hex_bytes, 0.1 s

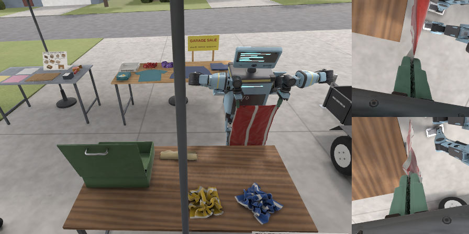R 443 884 1430, 14 99 0, 4 0 100, 3. L 751 882 1416, -14 99 1, 5 0 100, 3. Base. Camera 1265, -3 56 83, 100 5 0

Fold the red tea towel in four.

81674485E8017CD818FB77E375686080082E7FFFFF800800800
